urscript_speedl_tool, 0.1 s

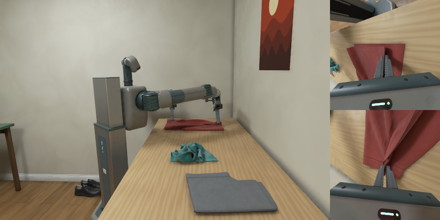R 426 439 1703, -3 87 -50, 7 50 86, 9. L 46 440 1877, -4 87 -50, 7 50 86, 2. Base. Camera 1276, -1 18 98, 100 4 0

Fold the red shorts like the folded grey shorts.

speedl(in_tool([-0.001, 0.008, -0.017, -0.12, 0.00, 0.00]), a=5) # right
rq_move(176) # right
speedl(in_tool([0.000, -0.005, -0.009, -0.12, 0.00, 0.00]), a=5) # left
rq_move(175) # left
set_base([0.000, 0.000, 0.00])
